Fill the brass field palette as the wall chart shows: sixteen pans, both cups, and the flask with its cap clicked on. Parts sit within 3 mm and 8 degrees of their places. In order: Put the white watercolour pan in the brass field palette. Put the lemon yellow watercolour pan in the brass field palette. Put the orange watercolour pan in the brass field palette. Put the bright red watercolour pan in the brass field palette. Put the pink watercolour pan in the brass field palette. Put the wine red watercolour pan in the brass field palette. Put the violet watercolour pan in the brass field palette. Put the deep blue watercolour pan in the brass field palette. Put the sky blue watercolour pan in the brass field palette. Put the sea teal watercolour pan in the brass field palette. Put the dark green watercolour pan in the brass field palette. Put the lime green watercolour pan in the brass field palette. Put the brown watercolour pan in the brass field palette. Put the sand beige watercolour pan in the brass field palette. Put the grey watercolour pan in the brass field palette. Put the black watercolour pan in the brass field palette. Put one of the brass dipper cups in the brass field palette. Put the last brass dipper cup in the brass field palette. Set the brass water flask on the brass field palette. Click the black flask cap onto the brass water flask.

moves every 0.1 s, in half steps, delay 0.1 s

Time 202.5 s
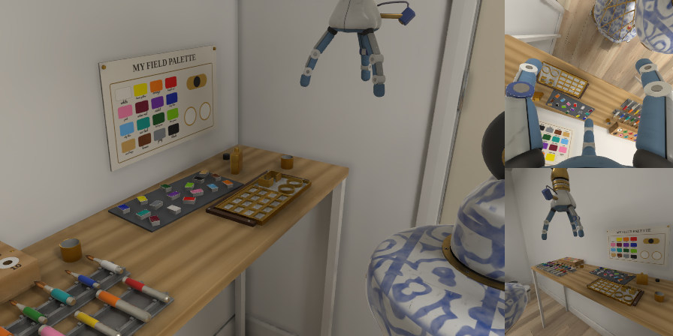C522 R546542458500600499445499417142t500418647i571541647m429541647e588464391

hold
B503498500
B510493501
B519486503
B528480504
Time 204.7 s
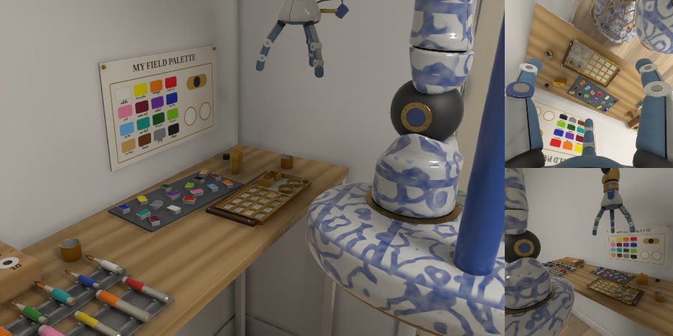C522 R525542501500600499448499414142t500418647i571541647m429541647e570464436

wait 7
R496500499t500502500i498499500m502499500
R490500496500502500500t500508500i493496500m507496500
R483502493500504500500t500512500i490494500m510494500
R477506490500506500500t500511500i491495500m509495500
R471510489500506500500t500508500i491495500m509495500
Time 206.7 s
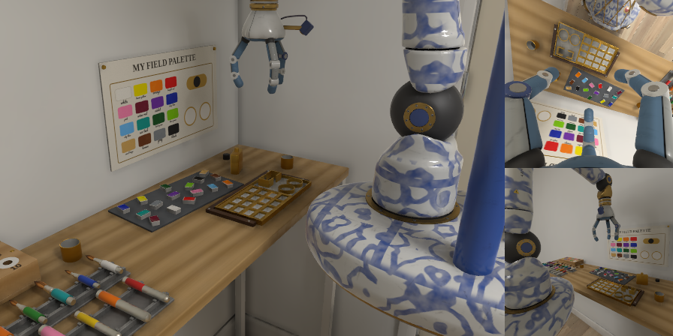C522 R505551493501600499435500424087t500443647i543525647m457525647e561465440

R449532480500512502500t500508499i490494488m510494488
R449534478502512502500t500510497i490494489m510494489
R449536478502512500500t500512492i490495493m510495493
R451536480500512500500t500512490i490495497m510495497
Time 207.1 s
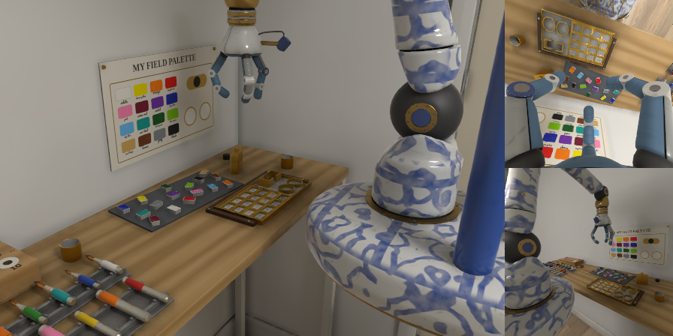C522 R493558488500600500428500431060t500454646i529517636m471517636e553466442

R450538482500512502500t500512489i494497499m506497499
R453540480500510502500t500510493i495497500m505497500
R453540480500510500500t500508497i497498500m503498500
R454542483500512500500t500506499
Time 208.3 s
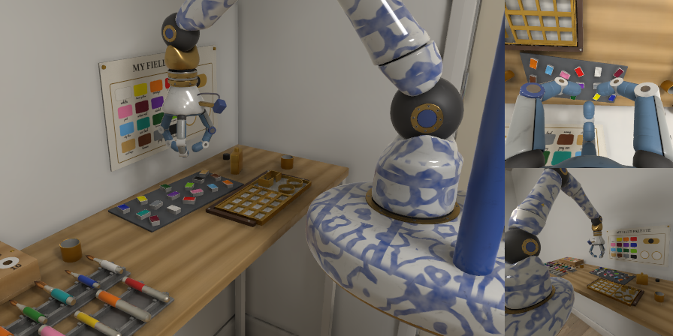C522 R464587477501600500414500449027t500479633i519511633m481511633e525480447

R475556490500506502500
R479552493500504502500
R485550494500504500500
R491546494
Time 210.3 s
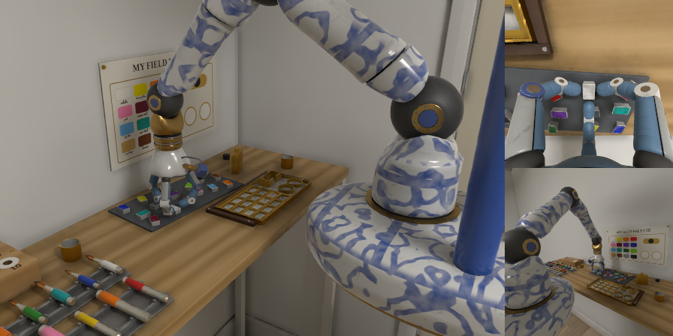C522 R457618475501600501411501455027t500479633i519511633m481511633e508497450

Rt500505500
Rt500504500i495497500m505497500
R500500500t500499499i500499499m505497499
Rt500501498i497497497m502499498
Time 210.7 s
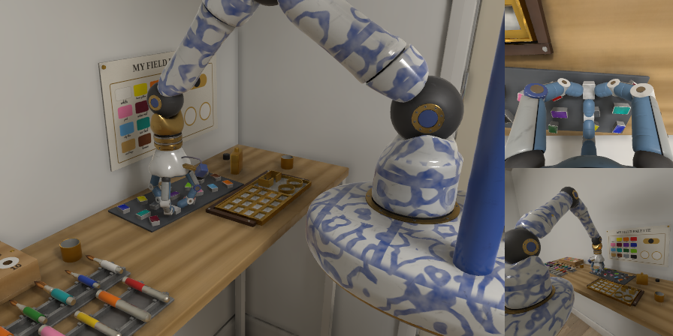C522 R457618475501600501411501455018t500482634i515509634m486508633e508497450

R500500500t500502498i496497497m502499498
R500486500t500504498e504492490
R502474500500502500500
R510474502500514500500
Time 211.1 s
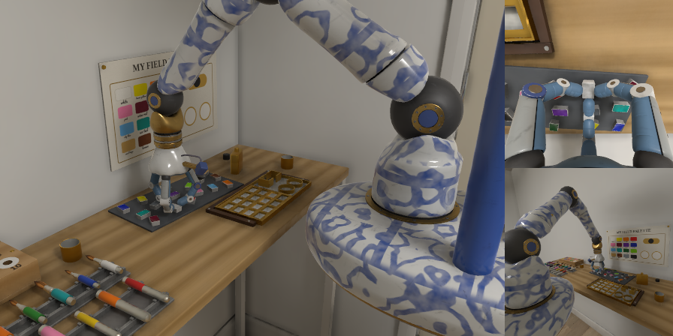C522 R457616475501600501411501455017t500481633i514509633m488507632e508496449

R519480505500528500500i497496498
R529484507500542500500
R539488508500552500500
R541492511500556500500
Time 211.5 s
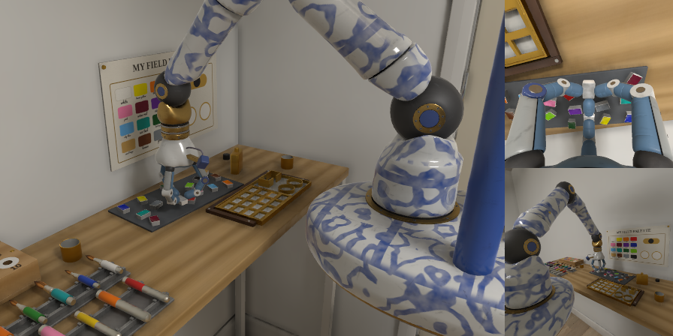C522 R462612476501600501403501478017t500482633i514509633m488507632e511492447

R541494511500558500500
R543496511500558500500
R543496509500558500500
R541498509500558500500
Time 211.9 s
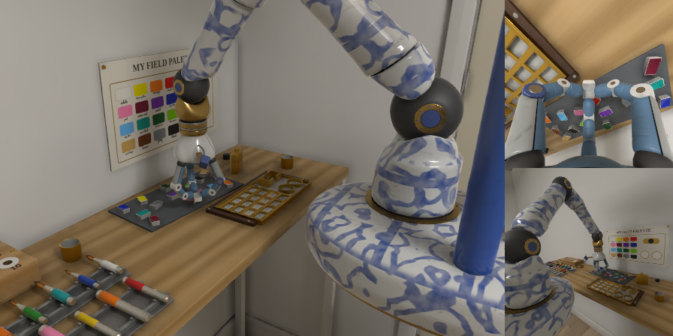C522 R471611478500600501402500521017t500482633i514509633m488507632e514488445

R541500511500558498500
R541500511500556500500i497495497m500500501
R541500511500556500500
R541502511500556500500t500503499m502499499
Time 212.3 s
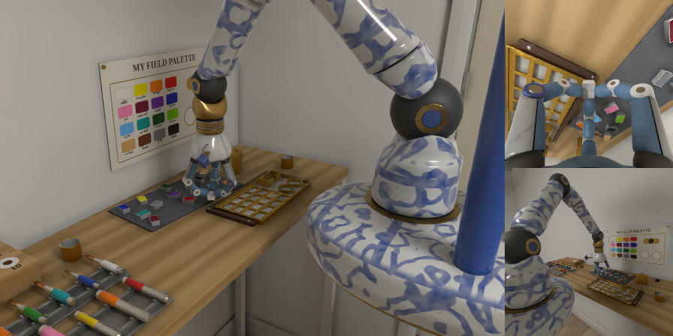C522 R480611480500600501420500560017t500482633i514509633m488507632e516486444

R539504508500554500500e502496488
R531506507500544500500
R523508506500532498500
R514506504500516498500
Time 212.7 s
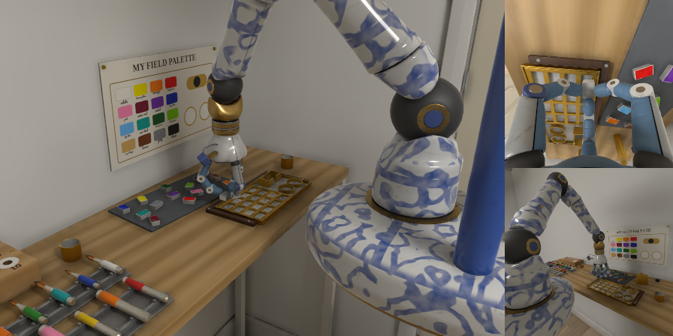C522 R487612482501600501447500585017t500481634i515509633m488507632e517485442

R504502501500504500500i496496497m500499500
hold
R500500500
R500502500500500500500
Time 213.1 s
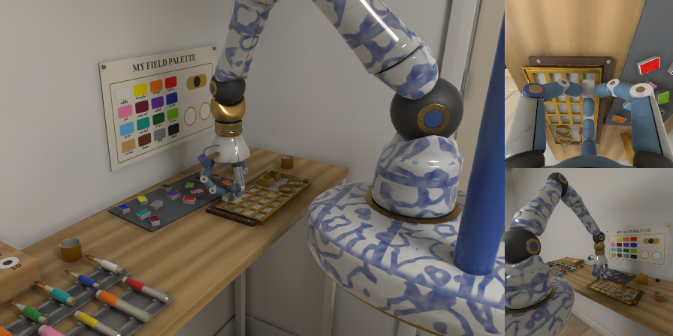C522 R488612482501600500451500587017t500481634i515509633m488507632e517485442

R500516500
R498526500498502502500t500503498i497497498m501500500
R498524500t500501499i499499499m501500500
R500512500t500499500i501500500m499500500
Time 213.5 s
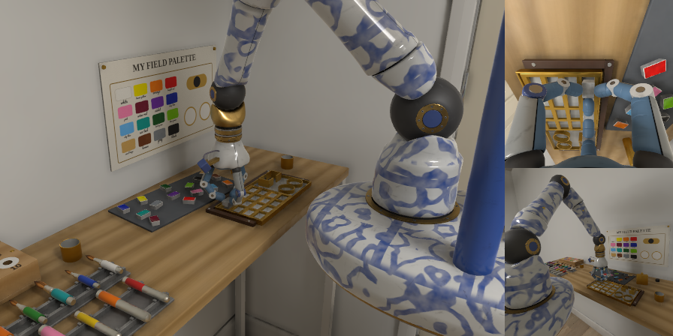C522 R488616482500600500452501588017t500481634i514509633m488507632e515487444

Rt500498500i501501500m499501500
Rt500497500i502501500m498501500
R500500500t500498500i503501500m496503500
Rt500500499
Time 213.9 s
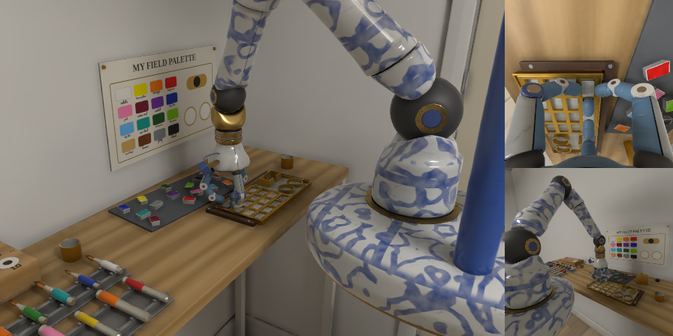C522 R488617482500600500452501588020t500479634i516510633m486507632e515488445

R500490500t500500499i502501499m496503500
R496482499500498500500
R476478500500486500500
R447478504500472500500
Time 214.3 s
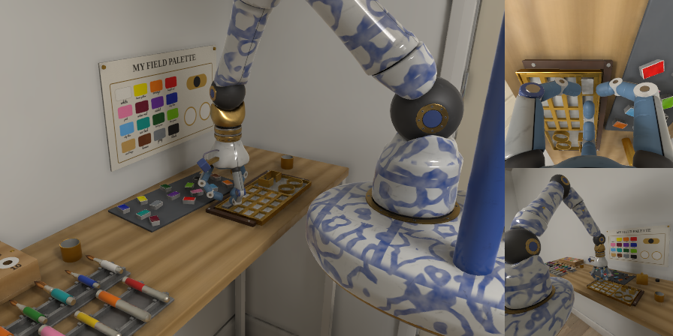C522 R487615482500600500450501587025t500479633i518510632m482510632e515487444

R414482508500456500500
R391486509500442500500
R381492509500436500500
R379496509500438502500
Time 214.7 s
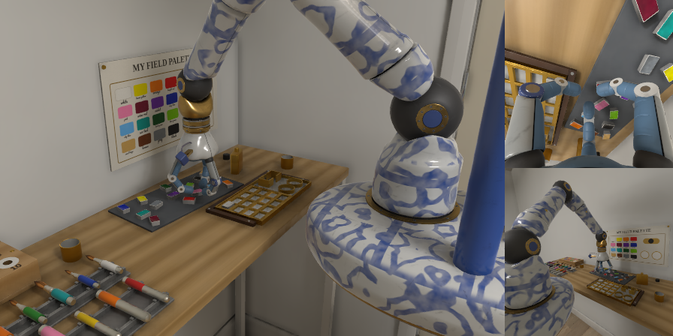C522 R467611483501600499423501564026t500479633i518511632m482511632e511491444

R381500509500438502500
R387504508500440502500
R410508508500452502500
R434510506499466504500
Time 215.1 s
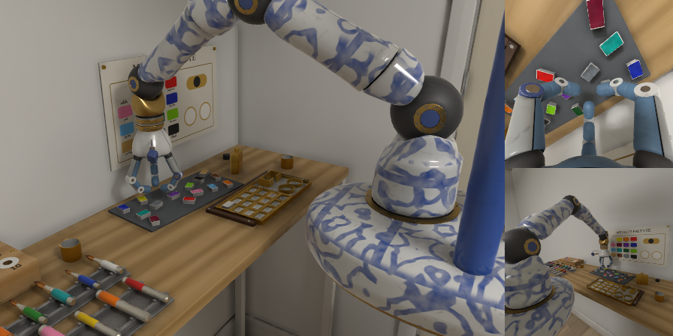C522 R443611485502600499403502524026t500479633i518511632m482511632e502504449

R467508503501482504500
R490504500
hold
hold
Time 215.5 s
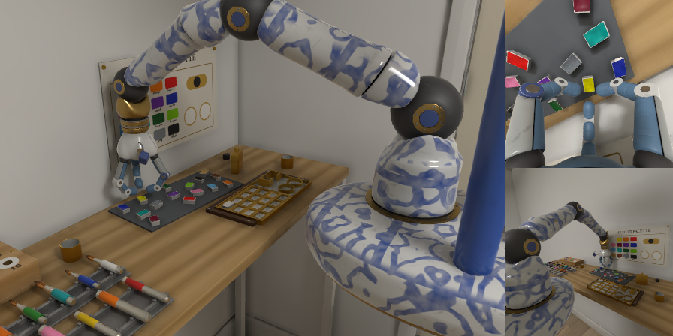C522 R436613486500600500401500512026t500479633i518511632m482511632e499511451

R500512500
R500524500
R500524500
R500516500
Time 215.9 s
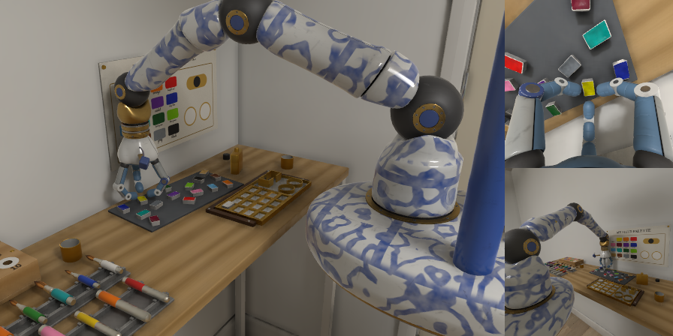C522 R436616486500600500401500512026t500479633i518511632m482511632e498513452

R500508500
R500504502t500504500i498499500m502499500
Rt500506500i496498500m504497500
R500500500
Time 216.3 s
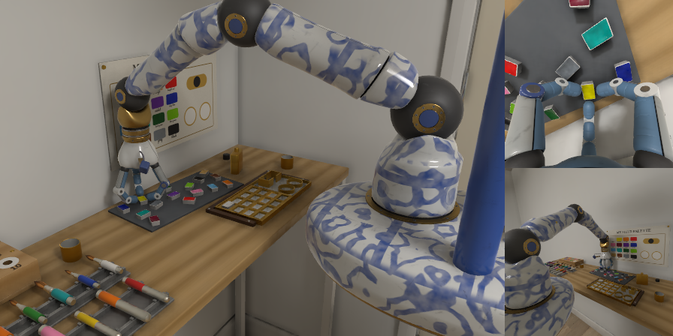C522 R436618486500600500401500512024t500481633i517510632m483510632e498514452

Rt500504500i496498500m504497500
Rt500499500i500499500m504498500
Rt500500499i499498499m501500499
R500498500t500502498i497497497m503499498
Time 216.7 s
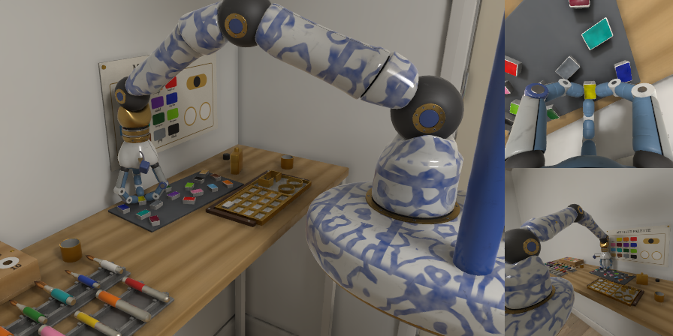C522 R436618486500600500401500512018t500483633i516510633m486508633e498514452

R500488500
R504474501500502498500i496498498
R524472502500512498500e510472487
R546478503500522500500i497497498e519456485
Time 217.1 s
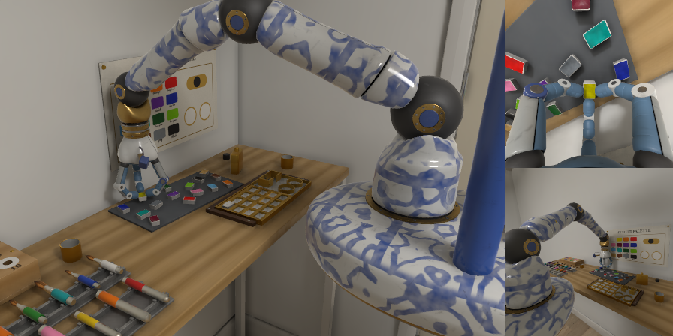C522 R437615486501600500401501514018t500483633i515510633m487508632e498513452

R572484503498536500500t500503498e529444484
R594486505498546500500
R604490507500550500500
R606494507500552498500
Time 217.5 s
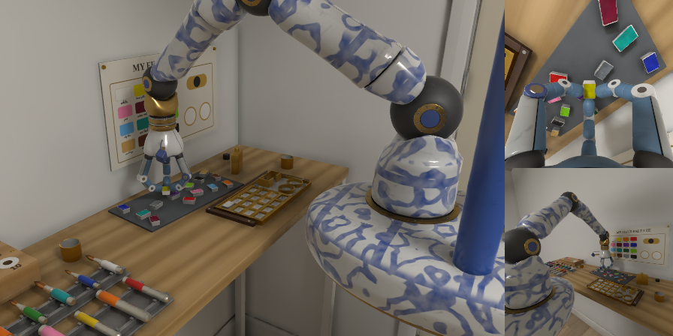C522 R454611487500600500409500542017t500483633i515510633m487508632e504501448

R606496507500552498500
R606498507500552498500
R604500507498550498500
R598504508498548498500
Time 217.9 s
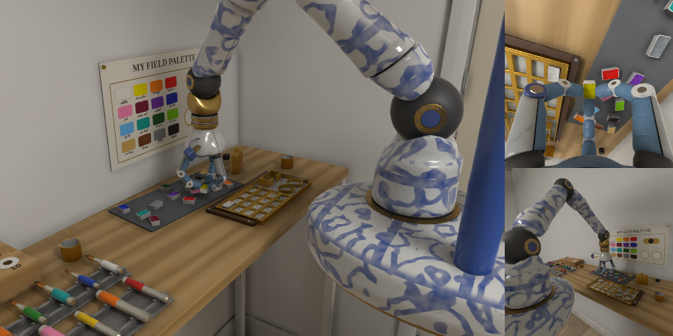C522 R477611488499600500432500573017t500483633i515510633m487508632e513490447

R578508506500538498500i498496498m500499500
R556510505500526498500
R530508503500514498500
hold
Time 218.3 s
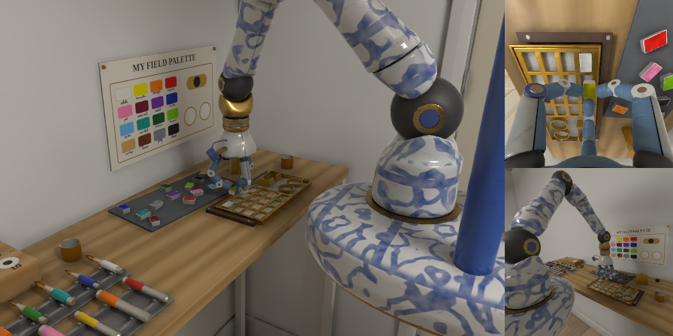C522 R492612489500600500453500588017t500483633i515510633m487507632e518485448

hold
hold
R500514498
R501528496i499497499
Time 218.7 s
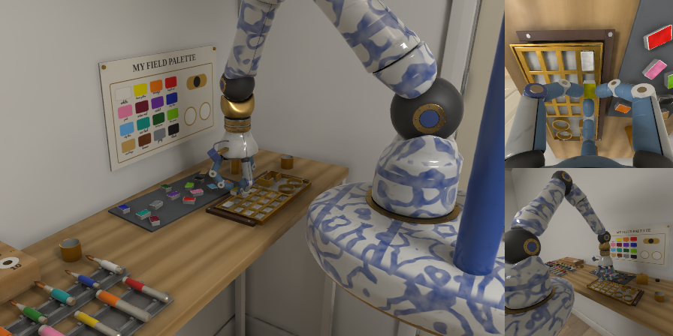C522 R493613490500600500453500588017t500483633i515510633m487507632e518485448

R500526498t500501500i500499500
R502512500t500499500i501500500m499500500
R502504500t500498500i501501500m499501500
Rt500497500i502501500m498502500
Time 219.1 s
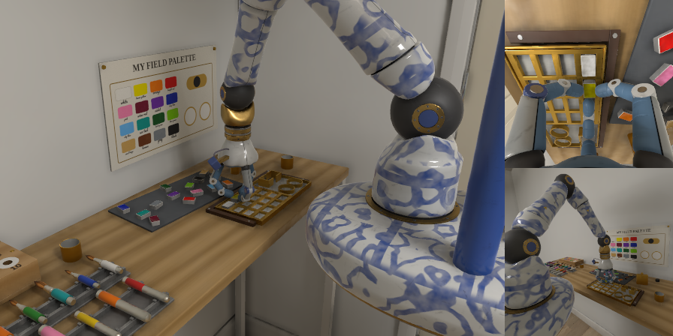C522 R493617489501600500453500588018t500482633i516510633m487507632e516488450

Rm497502500
R500498500m496502501
R500490500t500498500i502500500m496502501
R500482502500498500500t500499500
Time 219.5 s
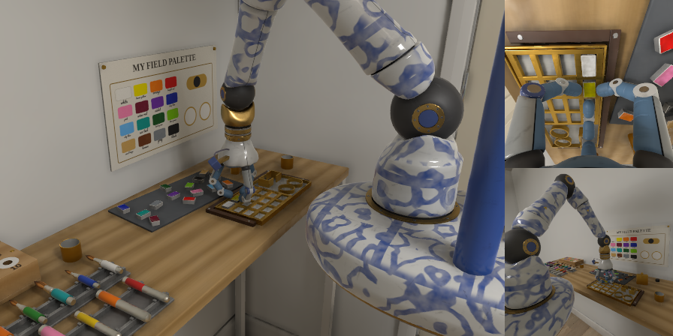C522 R493617489501600500453500588024t500480633i517511633m484509632e516488450

R496478510500486500500
R493478519500472500500
R489482529498456500500
R486486536498444500500
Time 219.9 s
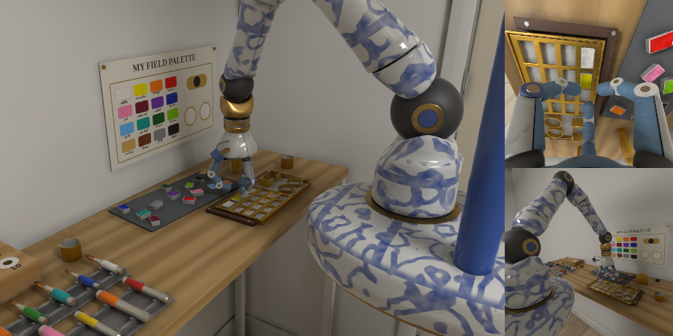C522 R492613492500600500441500580027t500479633i519511633m482510633e518486450

R483492542500438500500e503508529
R483494542500436502500e501510529
R483496540500438502500e503510533
R485498540500438500500
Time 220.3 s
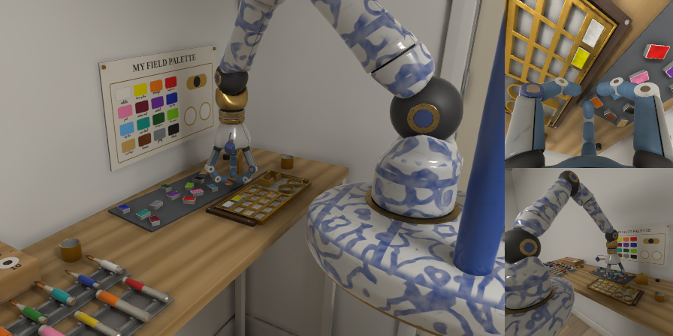C522 R488611501500600499411501545027t500479633i519511633m482510633e519487456

R485502540502440500500
R486504538502444500500
R489506531500454500500
R493510521500466500500
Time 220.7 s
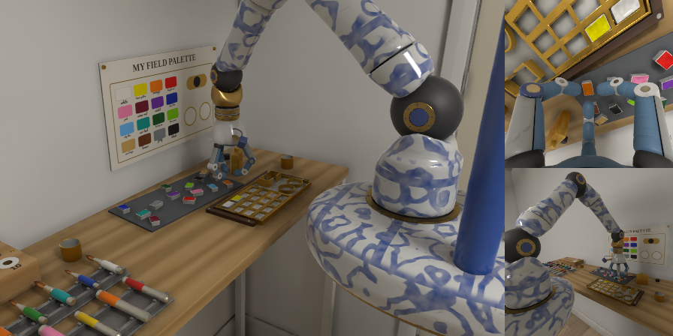C522 R485611509501600500400501503027t500479633i519511633m482510633e520490464

R494506511500482502500
hold
R500500500
R500500500500500500500
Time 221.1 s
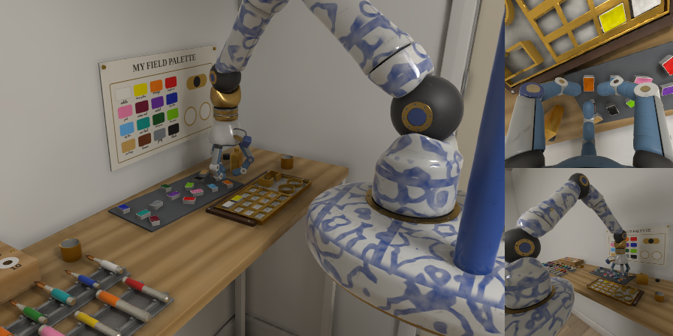C522 R485613511500600499400500491027t500479633i519511633m482510633e520492468

R500502500
R500512500502500500500
R500524500
R500524500
R500518500
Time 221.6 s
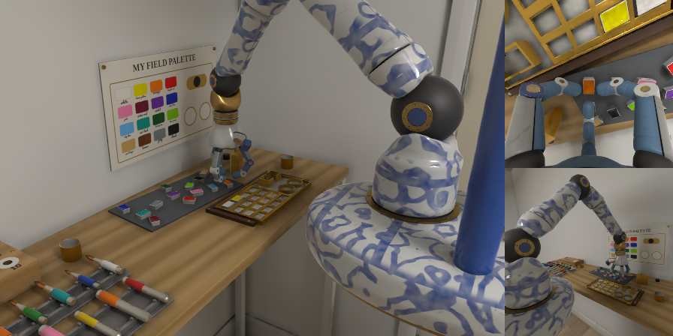C522 R485615511500600500400500491027t500479633i519511633m482510633e519493468

R502510500
Rt500504500i497498500m503499500
R500500500t500506500i495497500m505498500
hold
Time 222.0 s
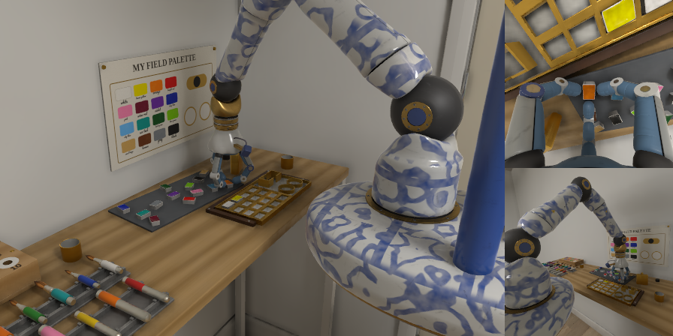C522 R485618511500600500400500491026t500479633i518511633m482510633e519495469

Rt500504500i495497500m505497500
Rt500499499i499499499m505497500
Rt500502498i496497497m502498498
R500498500i496497496m502499497
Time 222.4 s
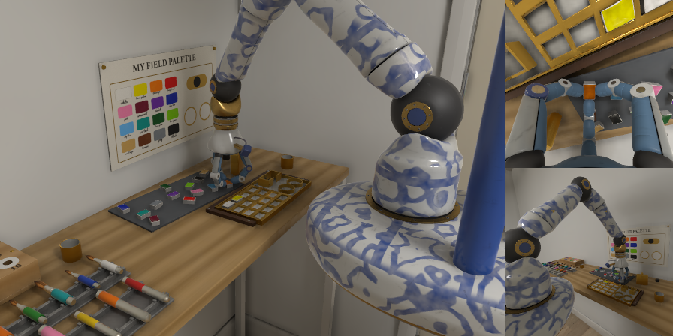C522 R485618511500600500400500491018t500483634i516510635m486508634e519495469

R500486500t500503498
R502476498500502500500m500500499
R507474493500514500500
R510478487500528500500i497496498
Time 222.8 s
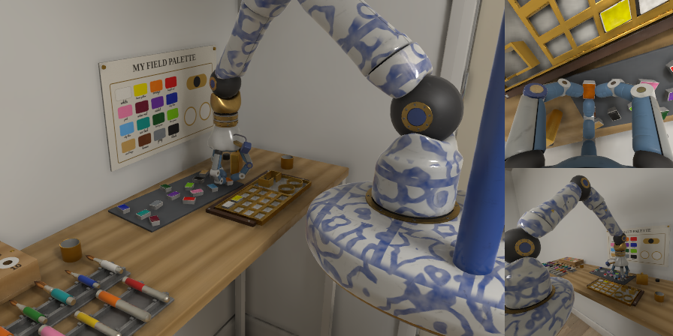C522 R485615511500600500400500492017t500482633i515510633m487507632e520493468

R515484480500542500500
R522488477500554500500
R524490476500560500500
R524494476500562498500
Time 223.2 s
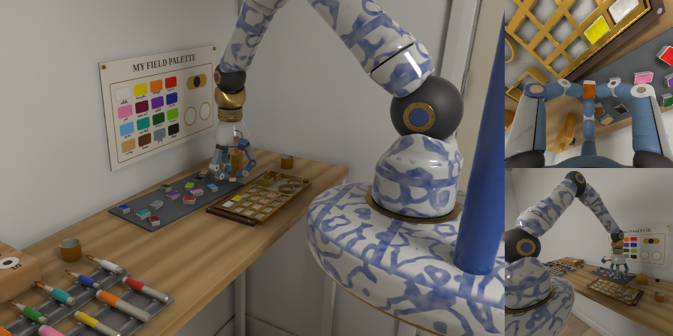C522 R488612507500600500402500522017t500482633i515510633m487507632e521489463

R523498473500562498500
R523500473500562500500
R524500476498560500500
R522504477498556500500e494496475
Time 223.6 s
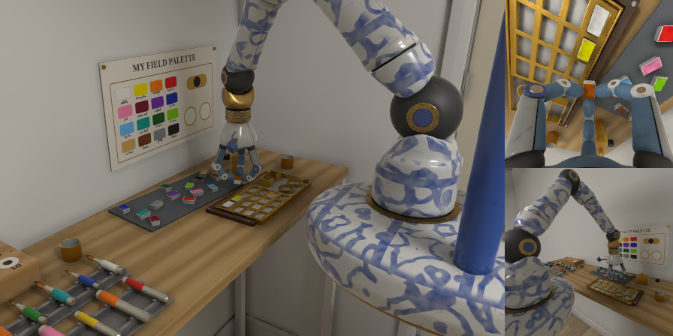C522 R493611502501600501423500564017t500482633i515510633m487507632e521486457

R517508480500544500500
R512510486500532500500i498495497m500500501
R507506493500518500500
Rm502499499
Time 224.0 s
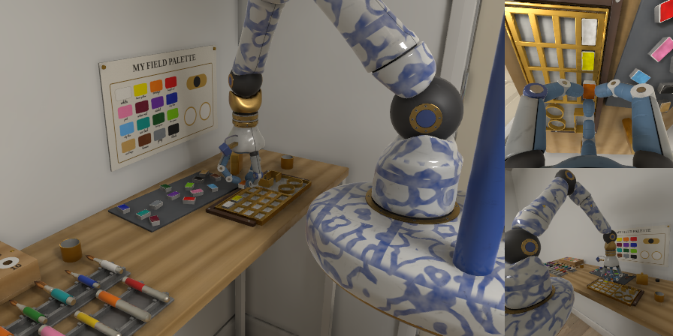C522 R497612497500600500449500586018t500482633i515510633m487507632e520486453

R500500500
hold
R500502500
R500514500
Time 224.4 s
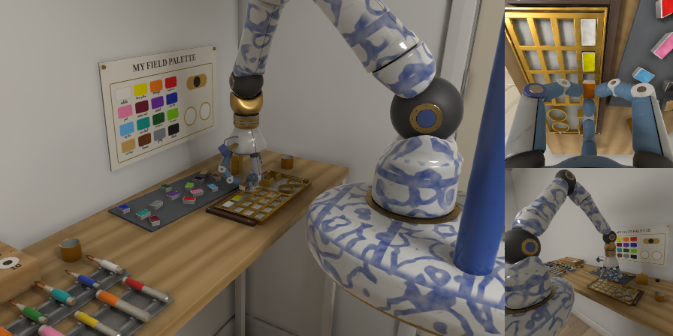C522 R497613497500600500451500587017t500482633i516509633m488507632e519486453

R502526500t500502499i498497499m500499500
R500522500t500501500i499499500m500499500
R500512498t500499500i501500500m499500500
Rt500498500i501501500m499501500
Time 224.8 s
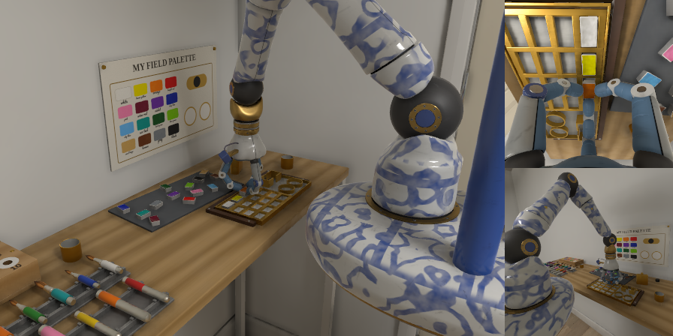C522 R497617497501600500451500587017t500482633i516509633m487507632e518488455

R500502500t500497500i502501500m498502500
Rt500498500m497503501
R500498500m496502501
R500490500t500499499i502501499m496502500
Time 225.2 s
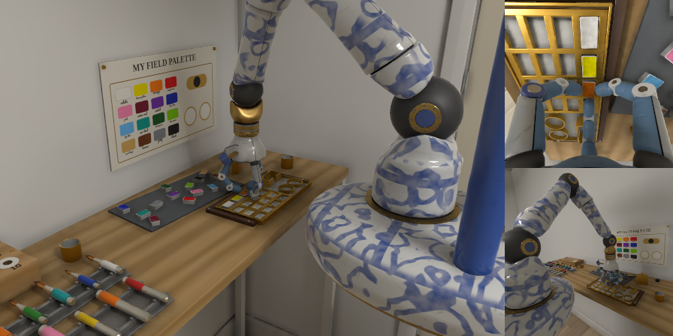C522 R497617497501600500451500587022t500479633i517510633m486508632e517488455

R498480500m497502500
R479476493m498501500
R454476485500502500500
R425482476498506500500
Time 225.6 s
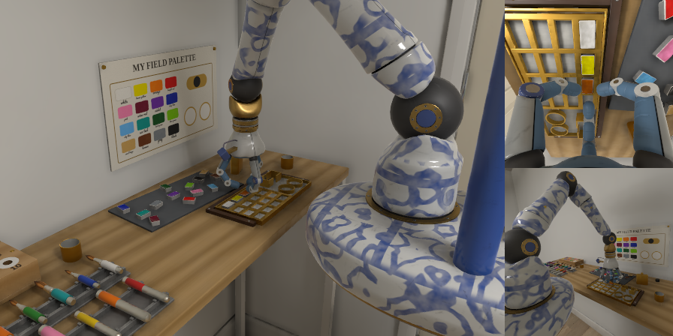C522 R496614496500600500451500587026t500479633i519511633m482510632e518487453

R404486468500506500500
R396494465500506500500
R400500466500506500500
R417508473500506502500
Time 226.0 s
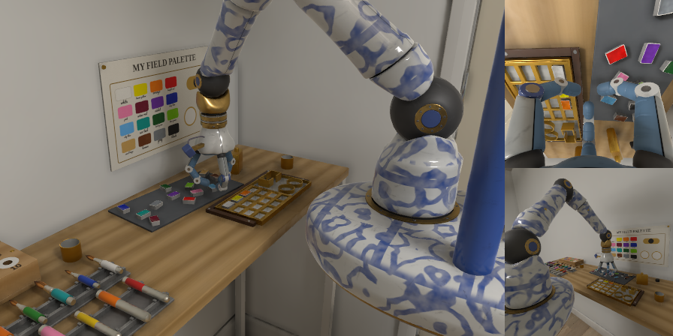C522 R477611490501600500455501589027t500479632i519511632m482510632e512491446

R442512481500504502500
R471508491
hold
hold
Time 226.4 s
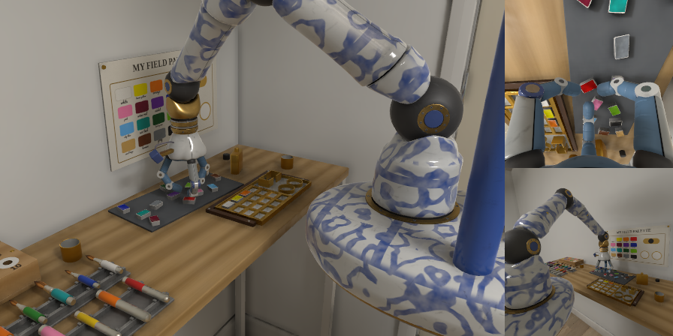C522 R464613486501600499458501591027t500479632i519511633m482510632e506497443

hold
hold
R500512500
R500524500
